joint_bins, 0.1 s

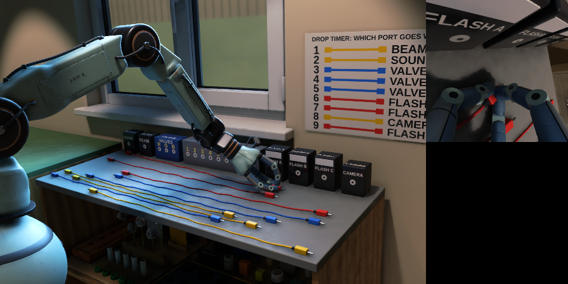R joints 7 55 80 93 -38 11, 632 -248 19, 35 -68 -65, -63 -68 38, 4, tips 0 -11 146, 4 2 142, -11 9 146. Torso joints 236. Base. Camera -403 -844 484, 76 60 -27, 61 -79 -6

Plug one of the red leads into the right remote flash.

128 124 131 129 128 127 0 128 129 128 128 128 128 128 128 128 128 128 128 128
